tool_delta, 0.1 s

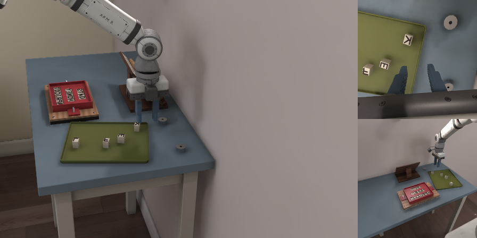R -63 661 1166, -1 100 0, 94 0 34, 36. Base. Camera 1596, 2 49 87, 100 -5 0

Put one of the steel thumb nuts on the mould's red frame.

R450538505499499499500
